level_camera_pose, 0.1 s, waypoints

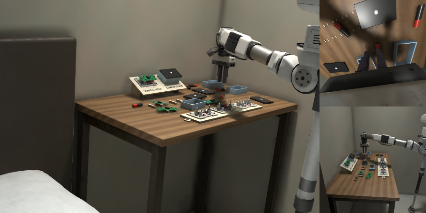R 342 417 2084, 3 100 -2, -64 3 77, 21. Base. Camera 480, 2 27 96, 100 -9 0
R585604771503600498436503577021 B500500500

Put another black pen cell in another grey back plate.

R586609777502600499437502577020
